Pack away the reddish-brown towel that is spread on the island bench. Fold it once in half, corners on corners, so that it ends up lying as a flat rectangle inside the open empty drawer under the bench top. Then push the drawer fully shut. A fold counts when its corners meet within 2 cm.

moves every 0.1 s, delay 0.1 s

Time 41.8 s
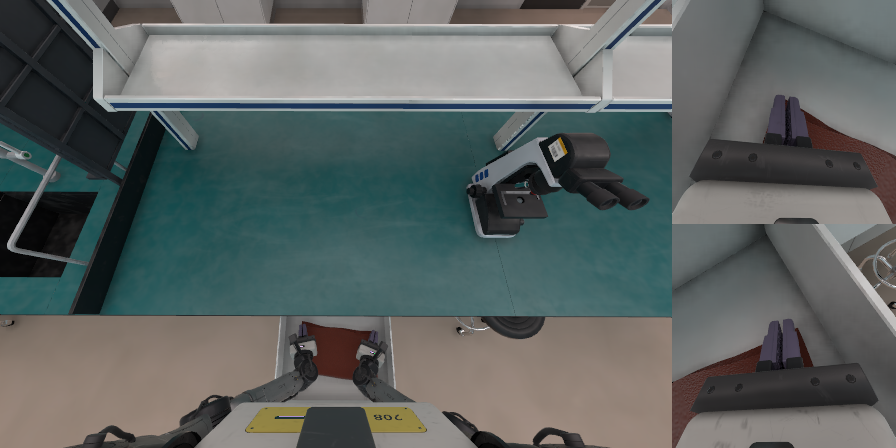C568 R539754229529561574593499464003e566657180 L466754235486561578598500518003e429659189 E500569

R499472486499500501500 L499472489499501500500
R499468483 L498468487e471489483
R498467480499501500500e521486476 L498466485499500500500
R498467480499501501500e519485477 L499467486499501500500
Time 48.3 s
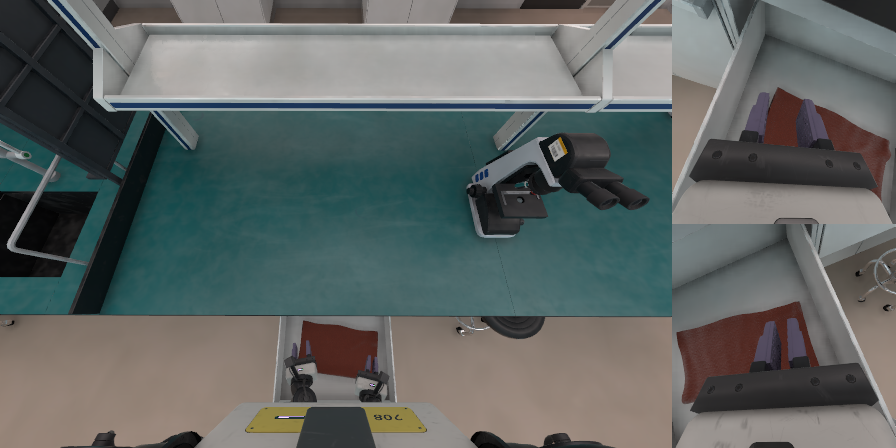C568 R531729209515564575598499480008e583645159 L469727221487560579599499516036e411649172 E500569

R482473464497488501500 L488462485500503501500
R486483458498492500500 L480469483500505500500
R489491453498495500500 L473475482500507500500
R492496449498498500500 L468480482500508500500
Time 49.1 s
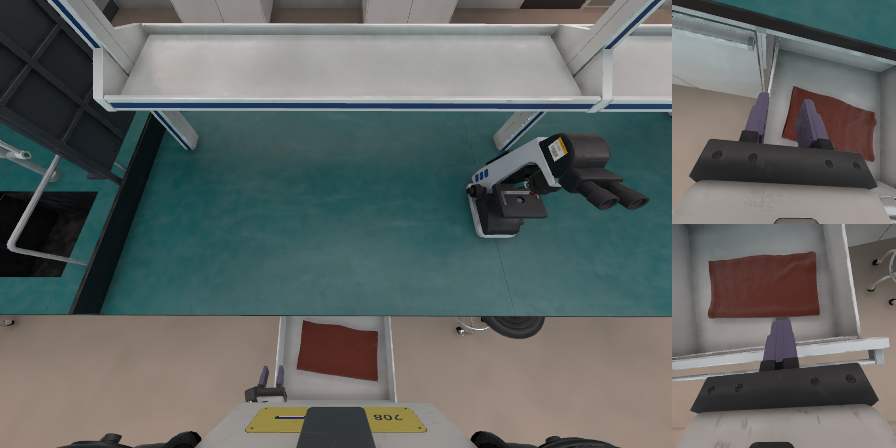C568 R520716172500570572600500500000e584634144 L450702208499561579600500501036e382629168 E500569

R494514457 L463486496501508500500
R493524465 L462488506502507500500
R494531474 L464491514503506500500
R495534486501500500500 L471493517503505500500
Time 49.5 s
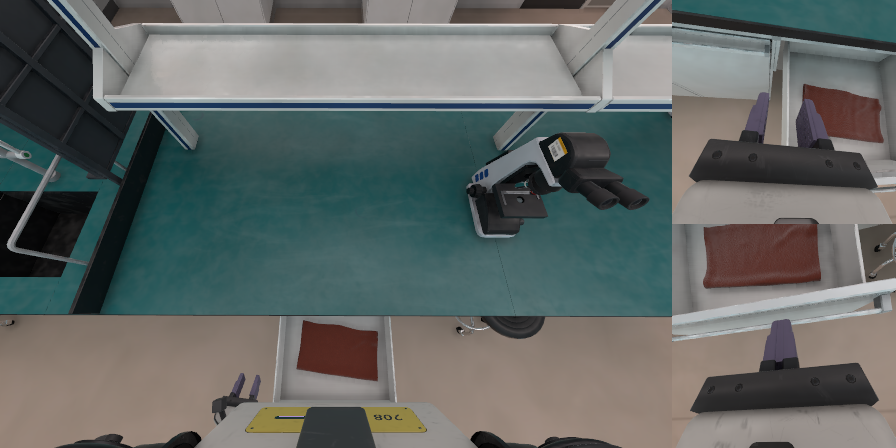C568 R518722153500570571600500500000e573634142 L435696205509560579599500489036e368616174 E500569

R497532496502500500500 L478495515502504500500
R498525507503500500500 L487498509
R499517515503501500500 L494499504501501500500
R500509522502501500500 L499500501
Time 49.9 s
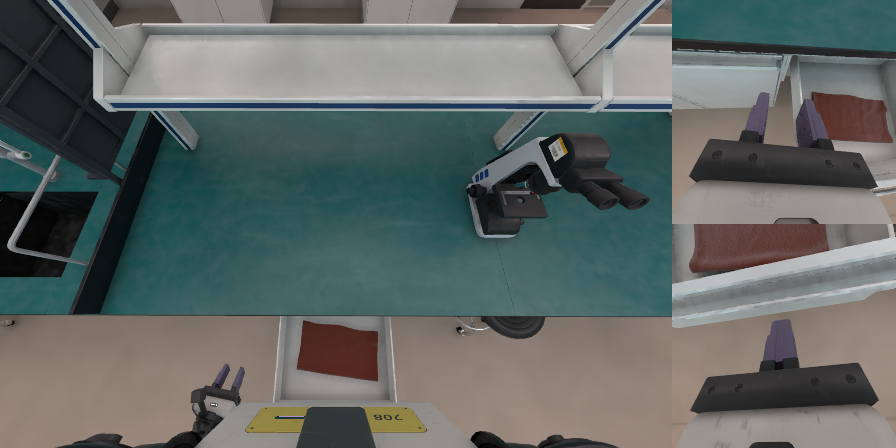C568 R516735150500568573600500500000e558641148 L425694211514558580598500483036e361609180 E500569

R501504526502500500500
R501502531503500500500
R501501538503500500500
R501501546504500500500
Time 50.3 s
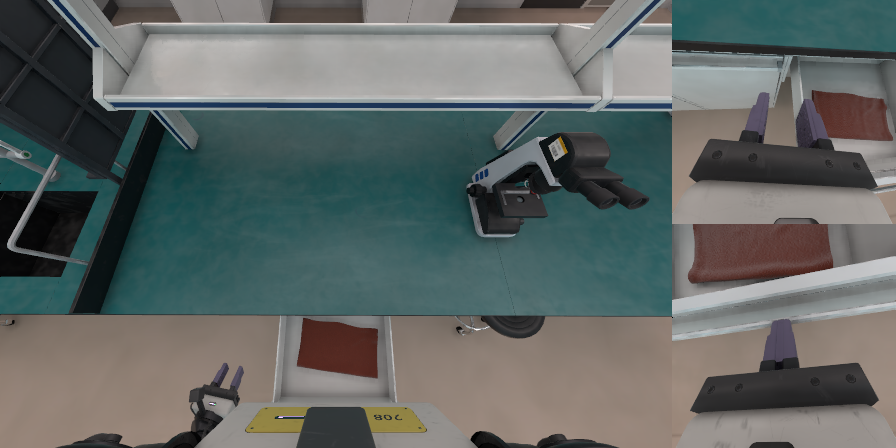C569 R516737160500565576600500500000e560644151 L425694211514558580598500482036e361609181 E500569

R501501551504500499500
R501501551504500499500
R501501551505500500500
R501500551505500500500
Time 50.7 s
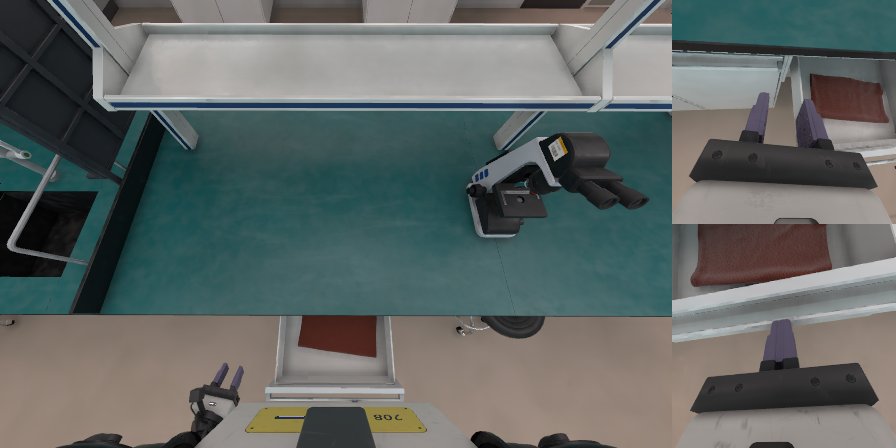C569 R516737178500561579600500500000e566646156 L425694211514558581598500482036e361609181 E500569

R501500551504500500500
R500500551504500500500
R500500551504500500500
R500500551504500500500
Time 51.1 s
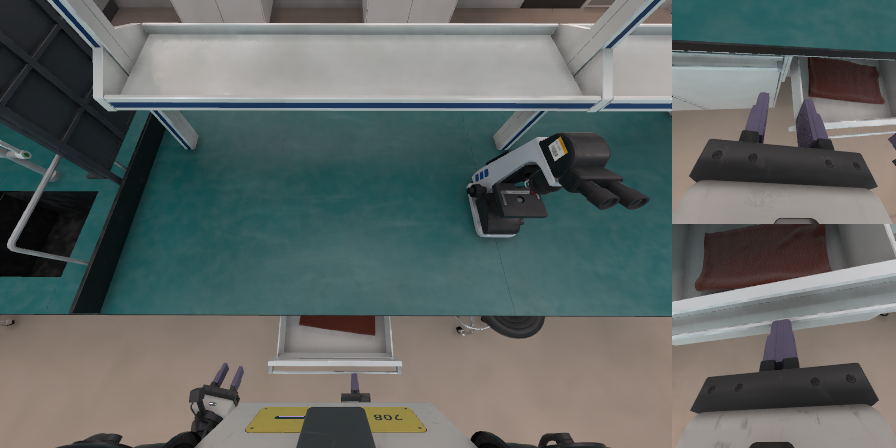C569 R516737198500556583600500500000e570650163 L425694211514558581598500482036e361609181 E500569

R500500551505500500500
R500500550505500500500
R500499548504500500500
R500499544504500500500
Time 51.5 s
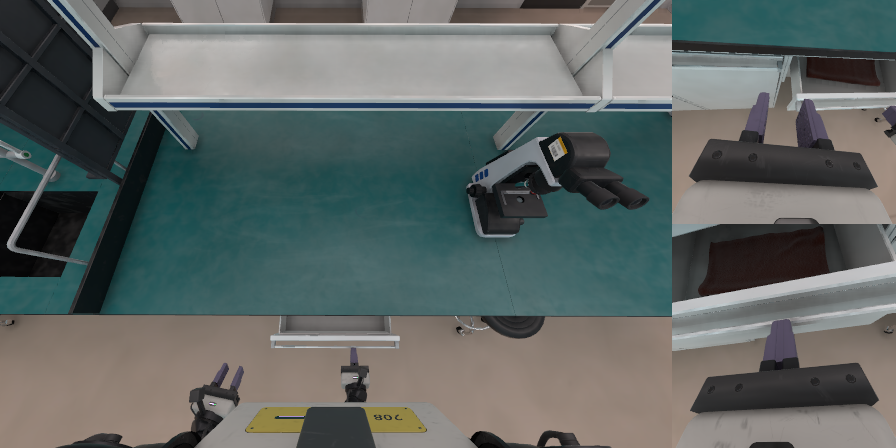C569 R516737219500551586600500500000e571654171 L425694211514558581598500482036e361609181 E500569

R500500540505500500500
R500500533504500500500
R500500526503500500500
R500501517502500500500
